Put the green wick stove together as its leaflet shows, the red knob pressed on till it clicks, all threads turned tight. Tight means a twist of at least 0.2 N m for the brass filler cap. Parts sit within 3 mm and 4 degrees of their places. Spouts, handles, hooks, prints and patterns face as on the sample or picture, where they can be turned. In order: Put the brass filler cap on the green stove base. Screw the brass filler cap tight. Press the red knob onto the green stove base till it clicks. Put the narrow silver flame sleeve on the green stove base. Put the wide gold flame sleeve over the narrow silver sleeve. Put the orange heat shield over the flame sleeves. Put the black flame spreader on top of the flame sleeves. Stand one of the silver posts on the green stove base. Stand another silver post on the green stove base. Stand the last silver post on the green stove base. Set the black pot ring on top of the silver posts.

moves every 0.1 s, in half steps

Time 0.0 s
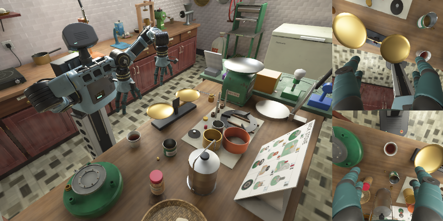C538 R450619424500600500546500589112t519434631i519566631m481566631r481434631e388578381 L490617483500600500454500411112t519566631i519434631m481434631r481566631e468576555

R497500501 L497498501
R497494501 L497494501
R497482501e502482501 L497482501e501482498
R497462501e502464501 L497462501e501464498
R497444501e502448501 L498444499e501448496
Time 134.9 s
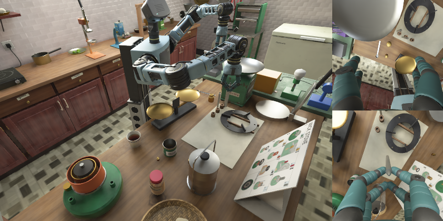C538 R573618444501600498596498472006t519491631i519513631m481505630r481495630e506583417 L581597537500600500467500405112t519566631i519434631m481434631r481566631e548556607

B486457446
B484450439
B482445433
B480441427
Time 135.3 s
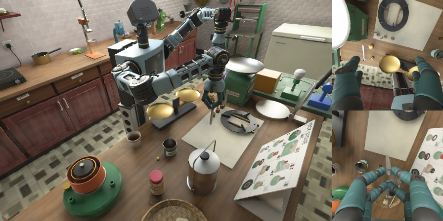C538 R541618408501600499589498455006t519491631i519513631m481505630r481495630e473583395 L567597497500600500451500413112t519566631i519434631m481434631r481566631e547556575

B479438422
B478435419
B477434418
R495498503 B477434418
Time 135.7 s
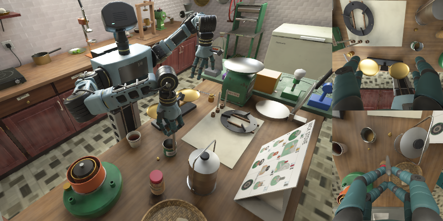C538 R498618374501600499578498437006t519491631i519513631m481505630r481495630e423583374 L541597456500600500434500425112t519566631i519434631m481434631r481566631e537556532

B478435419
B478437422
B479440426
B481444431
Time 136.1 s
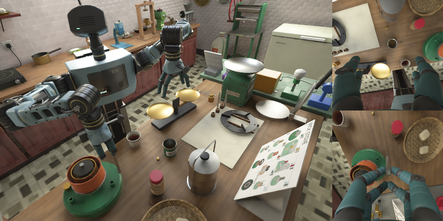C538 R436618347501600498559498420006t519491631i519513631m481505630r481495630e370583366 L499597415500600501417500445112t519566631i519434631m481434631r481566631e517556494

B484449437
B486455444
B488462453
B491470462
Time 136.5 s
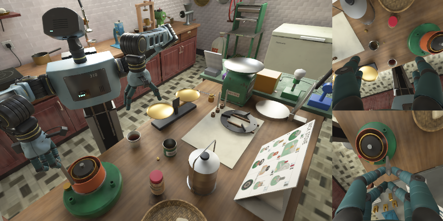C538 R395618338501600498546498411006t519491631i519513631m481505630r481495630e331583368 L469597396500600500409500459112t519566631i519434631m481434631r481566631e498556469

B493478472
B496486483
B498494493
hold
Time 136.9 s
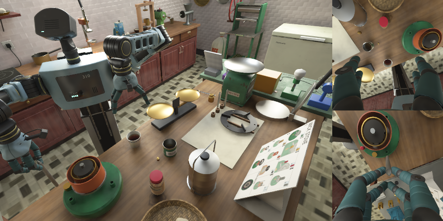C538 R384618337501600498542498409006t519491631i519513631m481505630r481495630e318583370 L460597391500600500407500463112t519566631i519434631m481434631r481566631e490556461

hold
hold
hold
hold
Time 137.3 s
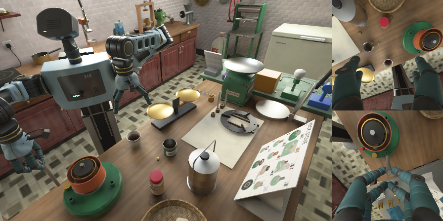C538 R385618337500600498542498409006t519491631i519513631m481505630r481495630e318583370 L461597392500600500407500463112t519566631i519434631m481434631r481566631e490556461

hold
hold
hold
R501486503
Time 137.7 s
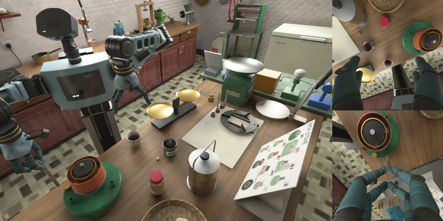C538 R385618337500600498542498409006t519491631i519513631m481505630r481495630e318583370 L461597392500600500407500463112t519566631i519434631m481434631r481566631e490556461

R499474504
R497454503e509474505
R497448503e510464507
R499462504e508470507
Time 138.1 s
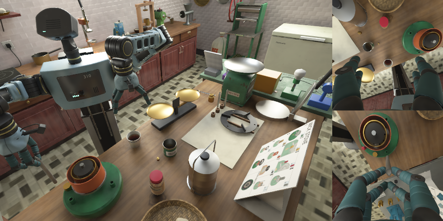C538 R385612337501600498542498409006t519491631i519513631m481505630r481495630e319580371 L461597392500600500407500463112t519566631i519434631m481434631r481566631e490556461

R501494504e503488503
R501538504e494512498
R501578504e487530494
R499616504e482546492
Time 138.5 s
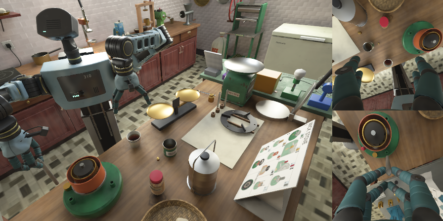C538 R385617338500600498542498409006t519491631i519513631m481505630r481495630e318580371 L461597392500600500407500463112t519566631i519434631m481434631r481566631e490556461

R500638506500502500500
R498638506
R499622508
R498594506
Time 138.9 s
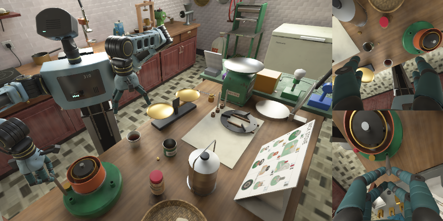C538 R386638338500600498541498409006t519491630i519513631m481505630r481495630e316589370 L461597392500600500407500463112t519566631i519434631m481434631r481566631e490556461

R500566506
R499538504
hold
Rt500510496i500482492m500487493r500514493
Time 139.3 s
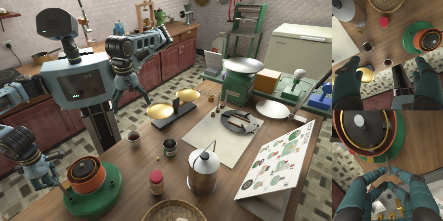C538 R385645338500600498541498409006t519491631i519513631m481505630r481495630e315592370 L461597392500600500407500463112t519566631i519434631m481434631r481566631e490556461

Rt500506498i500488495m500492497r500508496
hold
Rt500507497
Rt500508497
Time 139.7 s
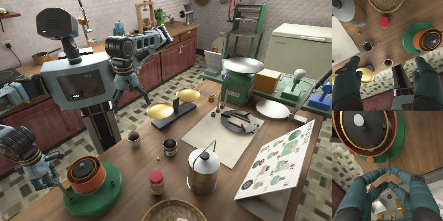C538 R385645338500600498541498409007t519490631i519513631m481506630r481494630e315592370 L461597392500600500407500463112t519566631i519434631m481434631r481566631e490556461

hold
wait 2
R499502504
R498506506
hold
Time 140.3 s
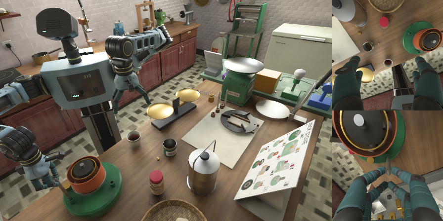C538 R385645339500600498541498409007t519490631i519513631m481506630r481494630e315593370 L461597392500600500407500463112t519566631i519434631m481434631r481566631e490556461

hold
R499500504
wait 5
R498498506
R496500505
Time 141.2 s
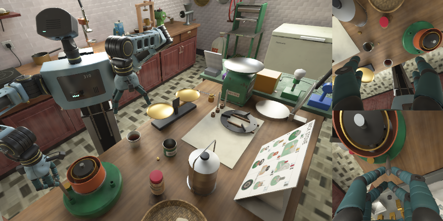C538 R385646339500600498541498409007t519490631i519513631m481506630r481494630e314593370 L461597392500600500407500463112t519566631i519434631m481434631r481566631e490556461

R496504505
R499510504
R499512502
R499514502
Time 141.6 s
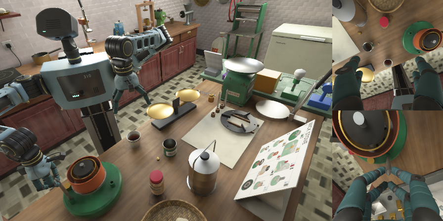C538 R385647339500600498541498409007t519490631i519513631m481506630r481494630e314593370 L461597392500600500407500463112t519566631i519434631m481434631r481566631e490556461

R499514502
R499514502
R499512502t500510496i500486494m500489495r500511495
R499512502t500511495i500483493m500487493r500513493
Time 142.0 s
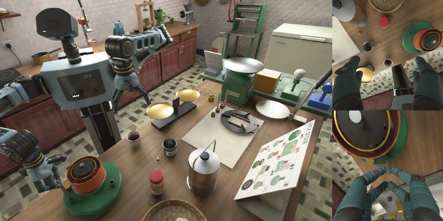C538 R385650339500600498541498409007t519490631i519513631m481506630r481494630e314594370 L461597392500600500407500463112t519566631i519434631m481434631r481566631e490556461

R499512502t500513494i500481491m500485492r500515492
R499512504t500514493i500479490m500483490r500517490
R499514504t500515492i500476488m500481489r500520489
R499514504t500516492i500475487m500480488r500520488
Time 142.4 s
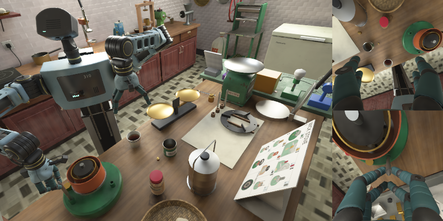C538 R385652339500600498541498409006t519491630i519513631m481505630r481495630e314595370 L461597392500600500407500463112t519566631i519434631m481434631r481566631e490556461

R499514502
R499510502
R499506502
hold
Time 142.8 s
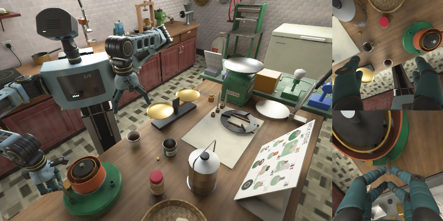C538 R385654339500600498541498409006t519491630i519513631m481505630r481495630e314596370 L461597392500600500407500463112t519566631i519434631m481434631r481566631e490556461

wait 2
Rt500508497i500487495m500490495r500511495
Rt500501500i500501500m500501500r500500501
R497498501t500498500i500502500m500502500r500498500
R497494501t500496500i500504500m500504500r500496500e504492499
R499486502t500491500i500507500m500509500r500490500
R499472504t500492500m500509500r500490500
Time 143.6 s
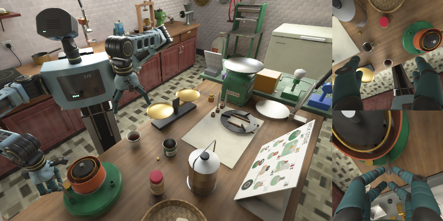C538 R385653339500600498541498409016t519486631i519518631m481510630r481490631e314595370 L461597392500600500407500463112t519566631i519434631m481434631r481566631e490556461

R501452504500502500500t500495500i500501500m500508501
R505436504500504500500
R520436509500510500500r500498500
R537444514502518501500
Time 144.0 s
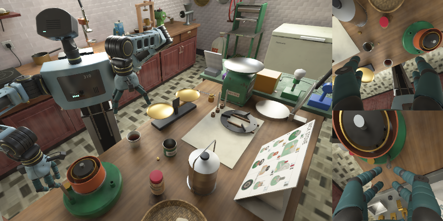C538 R386645339500600498540498408022t519481631i519520631m481518631r481483631e315592370 L461597392500600500407500463112t519566631i519434631m481434631r481566631e490556461

R557460518502526501500m500501500
R570476523502532501500
R572490523502532501500e569488495
R563502520501528498500
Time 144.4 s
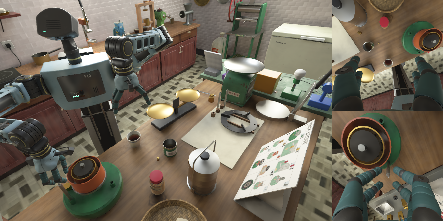C538 R396640342499600499526500403022t519481631i519519631m481518631r481482631e324590368 L461597392500600500407500463112t519566631i519434631m481434631r481566631e490556461

R545510517501522498500
R528516511501514498500
R515512507
hold
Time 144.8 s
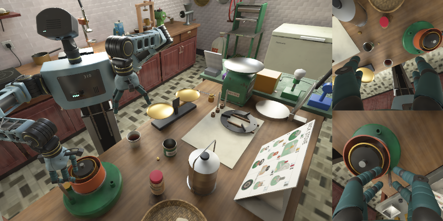C538 R402642344500600500516500401022t519481631i519519631m481518631r481482631e329590368 L461597392500600500407500463112t519566631i519434631m481434631r481566631e490556461

hold
hold
hold
R497500503 B500502502
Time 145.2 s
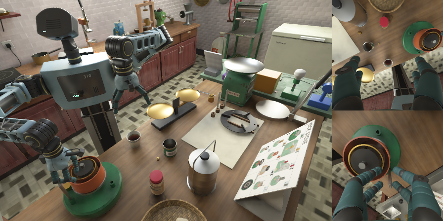C538 R402642344500600500516500401022t519481631i519519631m481518631r481482631e329590368 L461597392500600500407500463112t519566631i519434631m481434631r481566631e490556461

B500507507
B501514516
B501522525
B501530533
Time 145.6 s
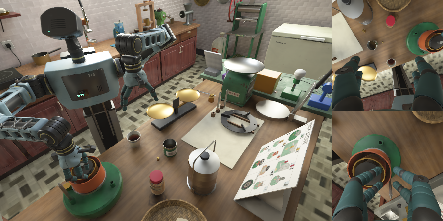C538 R412643347501600500520500402022t519481631i519519631m481518631r481482631e339590368 L468597397500600500409501459112t519566631i519434631m481434631r481566631e496556468

B501538540
B501544547
B500549554
B500554559
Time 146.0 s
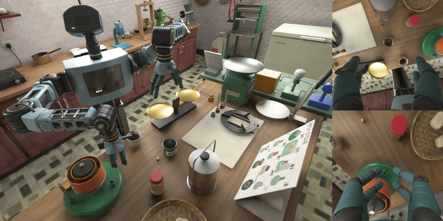C538 R451643362500600500535500406022t519481631i519519631m481518631r481482631e370590371 L499597420500600500417500445112t519566631i519434631m481434631r481566631e512556491

B500559564
B500562568
R503498505 B499565572
B499567574
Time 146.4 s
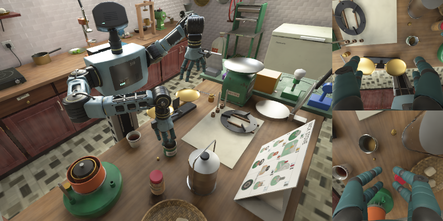C538 R497643391500600500553500415022t519481631i519519631m481518631r481482631e414590382 L532597457500600500430500429112t519566631i519434631m481434631r481566631e530556528

B499568574
B500568574
B500567574
B499565572
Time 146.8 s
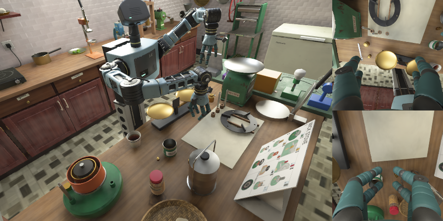C538 R539643431500600500571500429022t519481631i519519631m481518631r481482631e460590405 L559597504500600500447500415112t519566631i519434631m481434631r481566631e541556572

B499562568
B500559564
B500555560
B500550554
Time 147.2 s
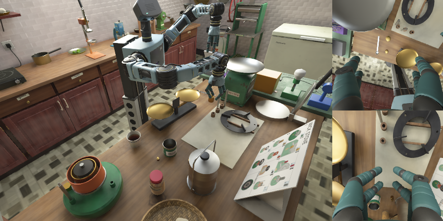C538 R564642468500600500581500442022t519481631i519519631m481518631r481482631e495590432 L571597543500600500461500408112t519566631i519434631m481434631r481566631e542556613

B501543548
B501537541
B501530533
B501523525
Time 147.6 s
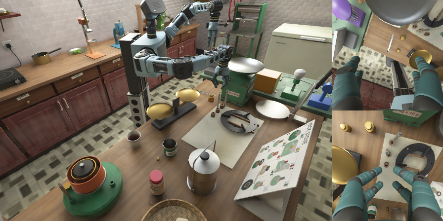C538 R579642500500600500588500453022t519481631i519519631m481518631r481482631e514590454 L577597575500600500474500403112t519566631i519434631m481434631r481566631e539556638

B501515517
B500507508
hold
hold
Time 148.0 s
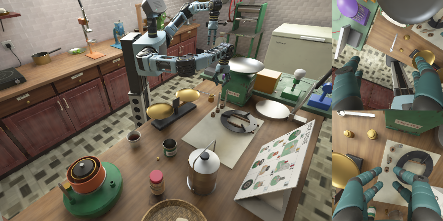C538 R581643505500600500589500455022t519481631i519519631m481518631r481482631e519590459 L577597580500600500476500403112t519566631i519434631m481434631r481566631e538556644

hold
hold
hold
hold
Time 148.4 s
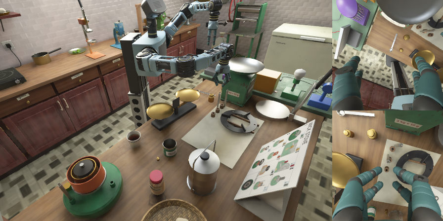C538 R581643505500600500589500455022t519481631i519519631m481518631r481482631e519590459 L577597580500600500476500403112t519566631i519434631m481434631r481566631e538556644

hold
hold
R497504497
R497512497
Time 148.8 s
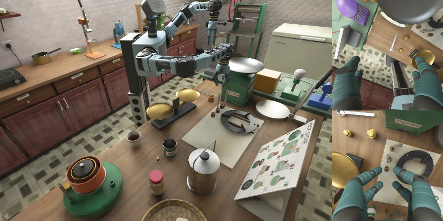C538 R581643504500600500589500455022t519481631i519519631m481518631r481482631e519591459 L577597580500600500476500403112t519566631i519434631m481434631r481566631e538556644

R497536495500502500500
R496560492
R496582492500504500500
R496592492r500499500
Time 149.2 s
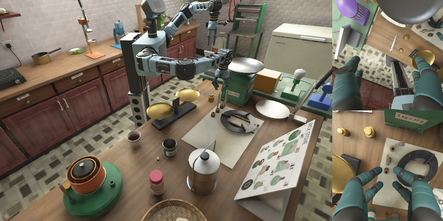C538 R581650504500600500589500454022t519481631i519519631m481518631r481482631e519594459 L577597580500600500476500403112t519566631i519434631m481434631r481566631e538556644

R497586495
R497572497
R496552499
R496536501t500505500i500494499m500495500r500504500
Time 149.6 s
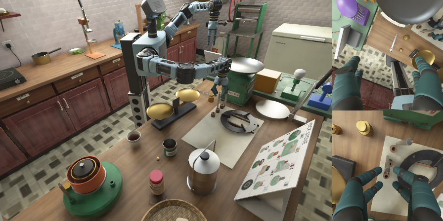C538 R581662503500600500588500453022t519481631i519519631m481518631r481481631e519600459 L577597580500600500476500403112t519566631i519434631m481434631r481566631e538556644

R497522501
Rt500505500i500494500m500495500
Rt500505500i500495500m500495500r500504500
R498502499500498500500t500505500i500496500m500495500r500504500
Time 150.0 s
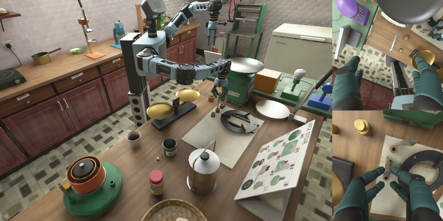C538 R581665503500600500589500453010t519487631i519513631m481512631r481486631e519601459 L577597580500600500476500403112t519566631i519434631m481434631r481566631e538556644

Rt500499500i500501500m500495500r500504500
Ri500500499m500495500r500504500
R498500499500498500500m500495500r500504500
Rm500495500r500504501
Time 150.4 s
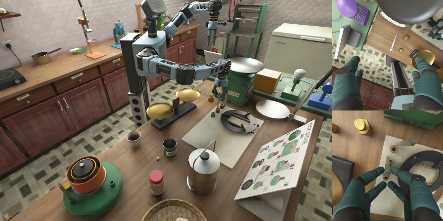C538 R581665503500600500589500454011t519486631i519514631m481506631r481491631e519601459 L577597580500600500476500403112t519566631i519434631m481434631r481566631e538556644

Rt500501500m500497500r500504500
Ri500501500r500505500
Rt500504498i500495498m500494497r500506497
Rt500510496i500485494m500484492r500514493
R497496501t500515493i500477489m500476486r500522487
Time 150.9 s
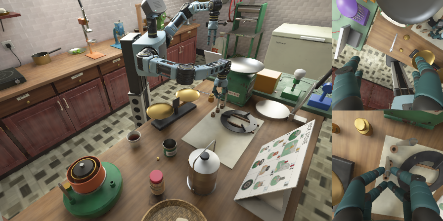C538 R581665503500600500589500455008t519488630i519512630m481505631r481493631e519601459 L577597580500600500476500403112t519566631i519434631m481434631r481566631e538556644

R497486501t500515493i500477489m500476486r500522487e503488503
R496470501i500478489
R494444498r500522487
R490424493
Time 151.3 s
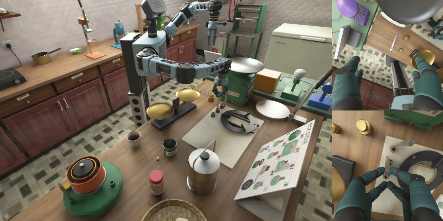C538 R581662503500600500589500455006t519489630i519511630m481504631r481494631e519599458 L577597580500600500476500403112t519566631i519434631m481434631r481566631e538556644

R471412474500502500500
R444412451500506500500
R414420422500508500500
R387430401500510500500e395470408
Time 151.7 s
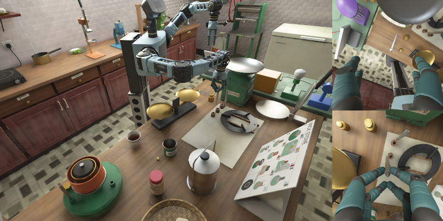C538 R575649497501600500588500453006t519489630i519511630m481504631r481494631e513594451 L577597580500600500476500403112t519566631i519434631m481434631r481566631e538556644

R370442387500510500500
R361450382499512502500
R357458383499512502500
R354464384499512502500
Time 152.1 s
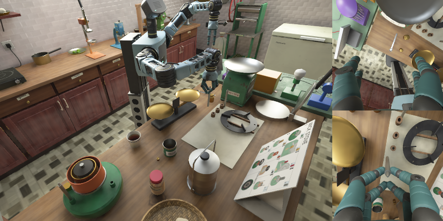C538 R555640480502600500585499448006t519489630i519511630m481504631r481494631e491591437 L577597580500600500476500403112t519566631i519434631m481434631r481566631e538556644

R352468385499512502500
R349472387499512504500
R347474388499512504500
R346478390499512504500
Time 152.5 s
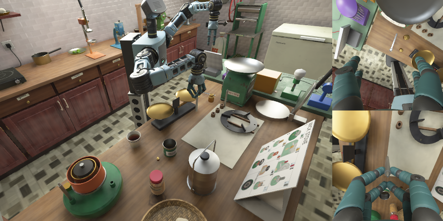C538 R533636462502600500582499443006t519489630i519511630m481504631r481494631e463594431 L577597580500600500476500403112t519566631i519434631m481434631r481566631e538556644

R346480392499512502500
R345482394499512502500e331538549
R342484395499512502500e339532564
R342486397499512502500e347512579
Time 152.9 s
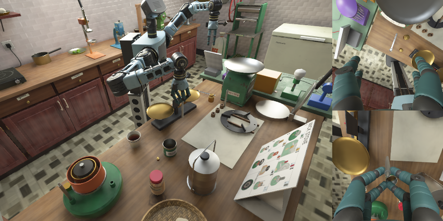C538 R512633447502600500579498438006t519489630i519511630m481504631r481494631e435599437 L577597580500600500476500403112t519566631i519434631m481434631r481566631e538556644

R339490400499512504500e355478592
R339490400499512504500e367444607
R336488401497512503500e385440610
R334488401497512503500
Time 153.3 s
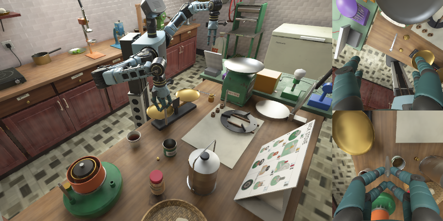C538 R485632429502600501574499433006t519489630i519511630m481504631r481494631e414595452 L577597579500600500476500403112t519566631i519434631m481434631r481566631e538556644

R334488403495512503500
R333492405497512501500
R332496408497512501500
R329500410497512501500
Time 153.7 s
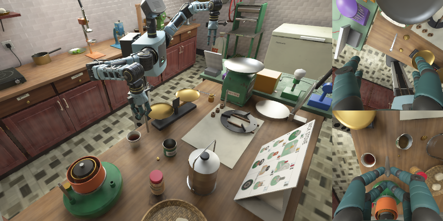C538 R461631414502600500570499429006t519489630i519511630m481504631r481494631e404592464 L577597580500600500476500403112t519566631i519434631m481434631r481566631e538556644

R329502412497512501500e481504534
R328504414497512501500
R327508417497512503500
R328512420499512504500
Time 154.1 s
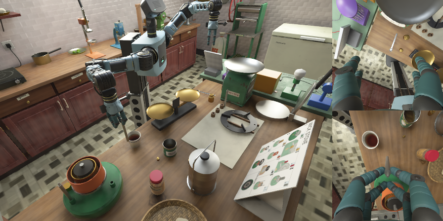C538 R438631402503600500566498425006t519489630i519511630m481504631r481494631e402593468 L577597580500600500476500403112t519566631i519434631m481434631r481566631e538556644

R335516426499512504500
R344518431497512503500
R358522438497510503500
R370524446497510503500
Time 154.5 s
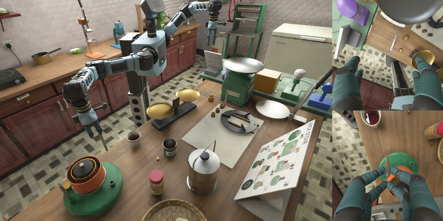C538 R411634389503600500561498421006t519489630i519511630m481504631r481494631e404592464 L577597579500600500476500403112t519566631i519434631m481434631r481566631e538556644

R389528454
R405530463497506503500
R423534471499506504500
R440536479
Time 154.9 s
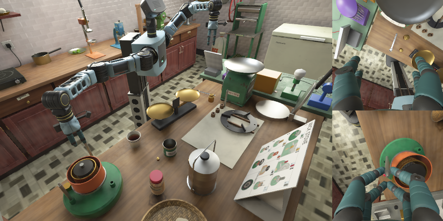C538 R396639382502600499558498418006t519489630i519511630m481504631r481494631e409592457 L577597580500600500476500403112t519566631i519434631m481434631r481566631e538556644

R458538487
R475536492
R486524498
R494512500
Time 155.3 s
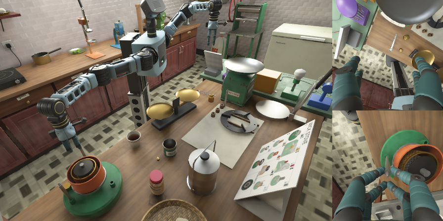C538 R391645380501600499557498418006t519489630i519511630m481504631r481494631e412594454 L577597579500600500476500403112t519566631i519434631m481434631r481566631e538556644

hold
hold
hold
hold
hold
